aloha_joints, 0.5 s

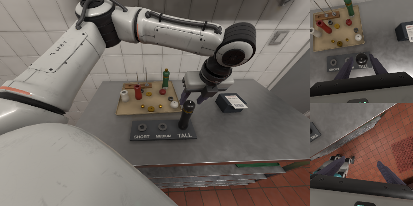R joints -21 126 41 98 -55 98 -150, 396 -351 324, 0 0 -100, 0 -100 0, 128. L joints 114 22 -102 101 91 -93 -65, 491 118 207, 30 25 -92, 63 -77 0, 64. Torso joints 389. Base. Head 36 43. Camera 137 49 503, 59 43 -68, 59 -81 0
[1.995, 0.384, -1.779, 1.767, 1.583, -1.631, -1.126, 0.50, -0.364, 2.195, 0.716, 1.715, -0.952, 1.718, -2.616, 1.00, 0.389, 0.000, 0.000, 0.000, 0.625, 0.752]

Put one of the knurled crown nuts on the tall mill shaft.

[2.037, 0.575, -1.742, 1.756, 1.674, -1.688, -1.250, 0.50, -0.365, 2.194, 0.715, 1.716, -0.953, 1.717, -2.616, 1.00, 0.390, 0.000, 0.000, 0.000, 0.625, 0.752]
